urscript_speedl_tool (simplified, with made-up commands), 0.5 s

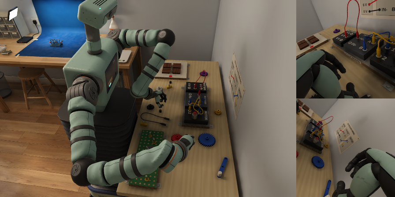R 106 656 477, 19 95 23, 61 -30 73, 14, tips 14 21 90, 14 58 91, 5 37 63. L 46 795 890, 45 87 -22, -44 0 -90, 14, tips 14 -21 90, 14 -58 91, 5 -36 62. Base. Camera 907, -4 64 77, 100 6 0

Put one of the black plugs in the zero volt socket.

right: speedl(in_tool([0.000, 0.000, 0.000, 0.00, 0.00, 0.00]), a=5)
right: rq_move(211)
right: set_thumb([0.000, 0.000, 0.000])
right: set_index([0.000, 0.000, 0.000])
right: set_middle([0.000, 0.000, 0.000])
left: speedl(in_tool([-0.083, -0.001, 0.101, 0.01, 0.00, 0.00]), a=5)
left: rq_move(210)
left: set_thumb([0.000, 0.000, 0.000])
left: set_index([0.000, 0.000, 0.000])
left: set_middle([0.000, 0.000, 0.000])
set_base([0.000, 0.000, 0.000])
